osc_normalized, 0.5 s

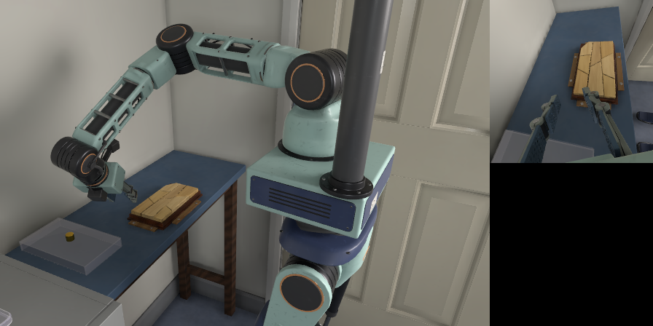R 510 110 106, 31 -63 -72, -89 -45 1, 48. Base. Camera -212 723 625, 44 -79 -42, -87 -50 2

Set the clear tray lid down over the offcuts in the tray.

[0.192, 0.591, 0.001, 0.009, -0.014, 0.567, 0.31, 0.000, 0.000, 0.000]
